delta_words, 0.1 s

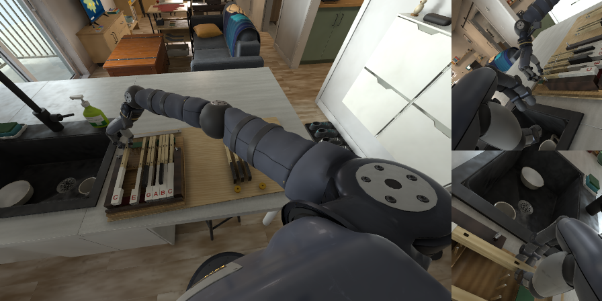R -394 510 423, -3 100 -9, -99 -4 -16, 6, tips 14 35 124, 23 56 126, 6 56 125, -11 43 56, -22 42 51. L -577 367 106, 25 90 35, -52 44 -73, 27, tips 15 -26 124, 24 -68 125, 6 -68 125, -10 -40 66, -21 -39 60. Base. Camera 1498, 0 79 62, 100 0 0

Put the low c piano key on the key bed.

R right 1 down 5 tipaway 0 close 6t503521492i498488495m499492496r500500500l500500500 L right 0t500500500i500500500m500500500r500500500l500500500 B500500500
